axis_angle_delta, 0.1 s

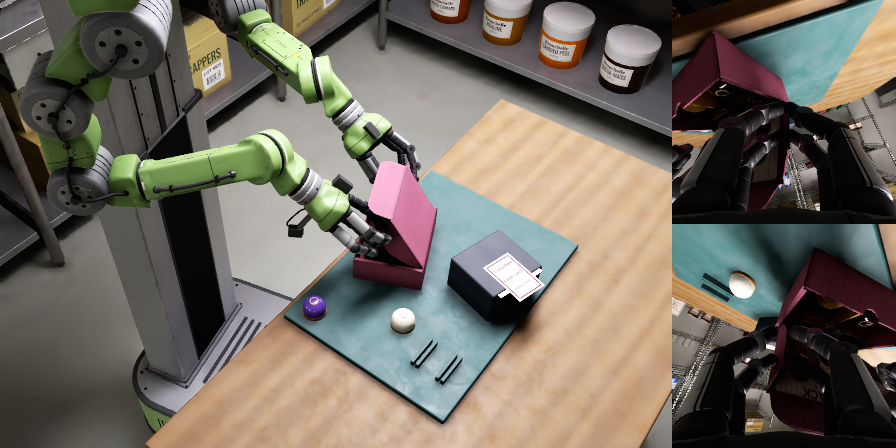R 420 -79 980, 75 17 -64, -45 84 -30, 13, tips 19 -14 146, 18 14 147, -18 15 146, -18 -16 146. L 409 89 972, 77 -9 -64, 35 89 29, 0, tips 19 6 146, 18 -7 146, -18 -5 145, -18 10 147. Base. Camera 720 -908 1972, -28 62 -73, 91 41 0

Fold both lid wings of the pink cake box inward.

right position: 0.8 -0.4 0.9; rotation: -0.18 -0.08 0.98 5.1; gripper: 0.4; thumb: 0.0 0.4 0.0; index: 0.0 -0.5 0.0; middle: 0.0 -0.4 0.0; ring: 0.0 -0.1 0.0
left position: 0.0 0.0 -0.3; rotation: 0.54 0.83 -0.12 0.5; thumb: 0.0 -0.3 -0.1; index: 0.0 0.4 -0.2; middle: 0.0 0.2 0.0; ring: 0.0 -0.7 -0.2
